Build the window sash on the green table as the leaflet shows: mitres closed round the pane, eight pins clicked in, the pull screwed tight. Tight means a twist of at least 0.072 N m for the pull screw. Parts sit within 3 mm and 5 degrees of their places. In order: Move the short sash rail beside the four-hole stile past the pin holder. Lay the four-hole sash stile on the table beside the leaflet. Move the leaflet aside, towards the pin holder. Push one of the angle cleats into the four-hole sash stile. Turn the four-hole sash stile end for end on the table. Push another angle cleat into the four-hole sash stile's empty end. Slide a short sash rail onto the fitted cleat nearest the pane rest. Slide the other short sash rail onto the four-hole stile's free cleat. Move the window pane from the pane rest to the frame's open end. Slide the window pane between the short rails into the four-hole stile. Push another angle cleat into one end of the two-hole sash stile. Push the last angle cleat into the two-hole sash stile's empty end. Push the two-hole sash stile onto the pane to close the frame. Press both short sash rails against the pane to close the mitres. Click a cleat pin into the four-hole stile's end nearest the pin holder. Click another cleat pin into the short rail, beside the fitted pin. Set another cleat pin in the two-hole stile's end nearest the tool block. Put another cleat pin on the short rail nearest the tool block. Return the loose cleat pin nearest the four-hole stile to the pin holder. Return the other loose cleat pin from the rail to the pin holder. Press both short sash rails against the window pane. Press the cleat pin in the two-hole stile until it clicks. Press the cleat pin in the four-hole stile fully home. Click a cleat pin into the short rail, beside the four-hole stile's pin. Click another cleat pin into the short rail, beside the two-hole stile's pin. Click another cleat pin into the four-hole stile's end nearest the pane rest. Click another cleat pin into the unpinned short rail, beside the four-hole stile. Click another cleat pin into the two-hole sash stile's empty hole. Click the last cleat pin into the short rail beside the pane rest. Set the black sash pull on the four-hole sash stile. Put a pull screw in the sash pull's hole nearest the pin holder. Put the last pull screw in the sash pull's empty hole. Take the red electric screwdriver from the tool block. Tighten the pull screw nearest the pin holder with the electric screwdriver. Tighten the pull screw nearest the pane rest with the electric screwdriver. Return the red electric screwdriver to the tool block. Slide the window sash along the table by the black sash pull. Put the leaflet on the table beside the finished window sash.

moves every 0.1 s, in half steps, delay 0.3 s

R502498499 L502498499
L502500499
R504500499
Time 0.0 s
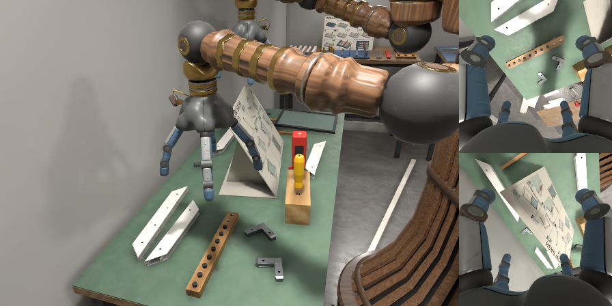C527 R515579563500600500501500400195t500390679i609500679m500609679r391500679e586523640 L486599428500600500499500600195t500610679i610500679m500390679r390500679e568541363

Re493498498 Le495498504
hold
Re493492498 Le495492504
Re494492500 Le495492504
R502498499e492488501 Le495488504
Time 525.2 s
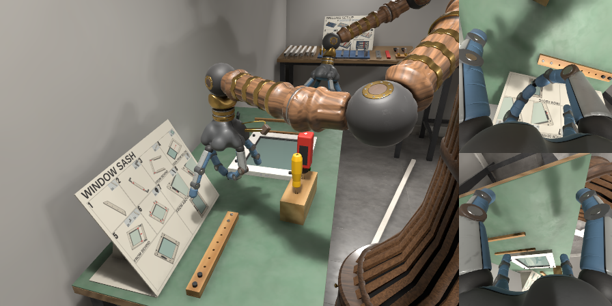C527 R603642647481594471521476405195t500391679i610500679m500610679r390500679e712533671 L495627467500600499566500425007t500513662i622500674m500487662r378500674e563554387

L530498600502504500500e464508568
L530500600500504500500i499500501e466508570
L530500598500504500500m500504497e469506574
L530500598502504500500e471506576
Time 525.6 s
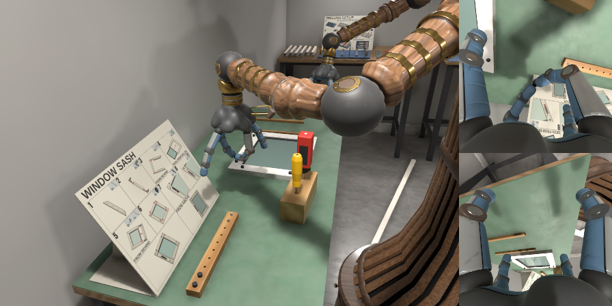C527 R603642647481594472521476405195t500391679i610500679m500610679r390500679e712533671 L501625489500600500564500423007t500513662i622500674m500487662r379500674e555555399

L528498598502504500500e473504578
L528500598502504500500e475502582
L530502598502504502500
L530506596502504502500i500500499m500504498
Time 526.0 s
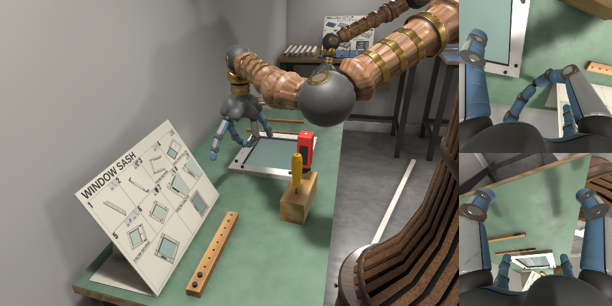C527 R603643647481594471521476405195t500391679i610500679m500610679r390500679e712533671 L508626512500600499561499421007t500513662i622500675m500487662r379500674e547556415

L530510596502504500500i501500499m500504497r499500500
L528514596500504500500m500504498e490500593
L528520596500504502500m500504497e494498593
L528524596502504502500e500502592
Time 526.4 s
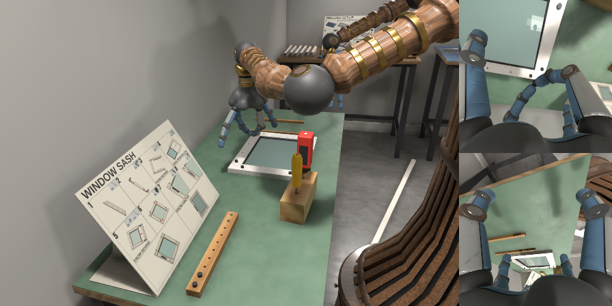C527 R603643647481594471521476405195t500391679i610500679m500610679r390500679e712533671 L514627534500600500559500419007t500513662i621500675m500487662r379500674e543557434

L530526594502506502500i499500500r501500500e506506592
L530528592e512506593
L528530592502504502500e516504595
L528532592e520502597
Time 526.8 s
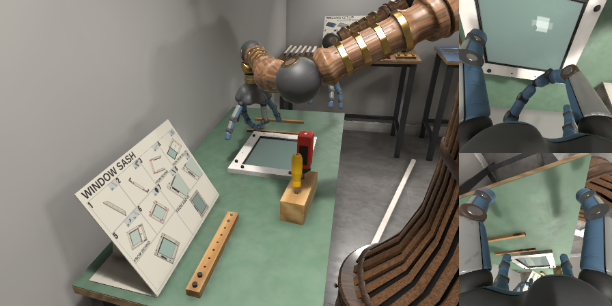C527 R603643647481594471521476405195t500391679i610500679m500610679r390500679e712533671 L520631557500600499557499418007t500513662i622500674m500487662r377500674e541557455

L528532592502504502500e526502599
L528532592502504502500e532500598
L528532588502504502500e536498598
L520534567504504502500
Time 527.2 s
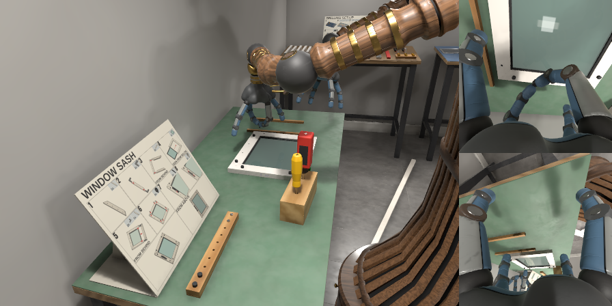C527 R603643647481594471521476405195t500391679i610500679m500610679r390500679e712533671 L526638578500600499554499416007t500513662i621500674m500487662r379500674e545558476

L512536537
L505526512
L500510498
hold
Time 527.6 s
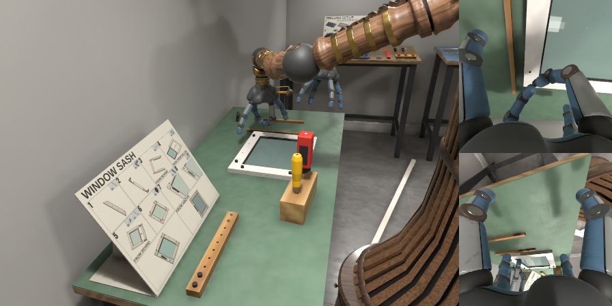C527 R603643647481594471521476405195t500391679i610500679m500610679r390500679e712533671 L531646597500600499552499414007t500513662i621500674m500487662r379500674e552558496

Lt500498499i503500499m500502498r498500499
Li506500497r495500497
Li507500497r493500496
Li506500497r493500496
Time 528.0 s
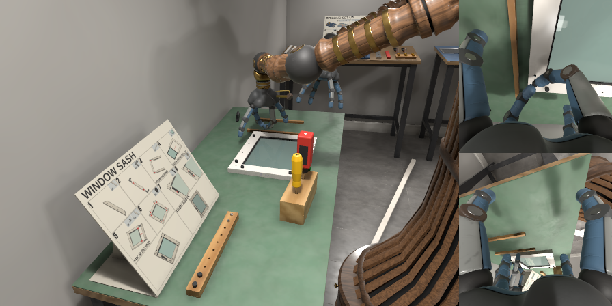C527 R603642647481594472521476405195t500391679i610500679m500610679r390500679e712533671 L532650599500600500551500414007t500513662i621500674m500487662r379500674e554560498

Li504500498
hold
L502498498
hold
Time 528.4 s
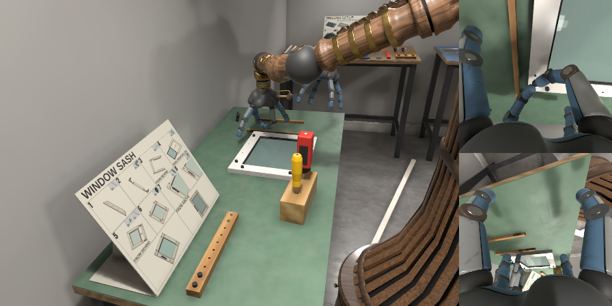C527 R603643647481594471521476405195t500391679i610500679m500610679r390500679e712533671 L532650599500600500551500414007t500513662i629500671m500486662r372500670e554560498

L502506498498500498500i501500499r498500499
L500516498496500496500
L500518498496500498500
L500514498
L502508498
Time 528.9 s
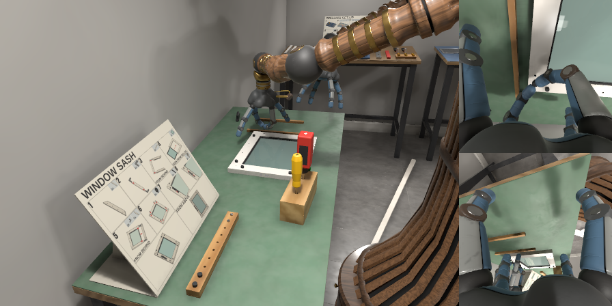C527 R603642647481594471521476405195t500391679i610500679m500610679r390500679e712533671 L531651599500600500551500414007t500513662i630500670m500486662r370500669e554560499

L504500498500500500500
hold
L502498498
hold
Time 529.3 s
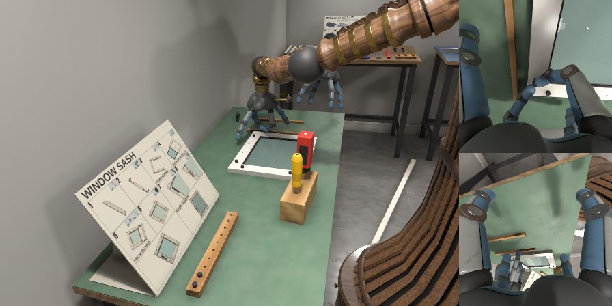C527 R603643647481594471521476405195t500391679i610500679m500610679r390500679e712533671 L531654599501600498551497414007t500513662i631500669m500486662r368500668e556561502

hold
L502498496
L502500496
L502502496
L502502496
hold
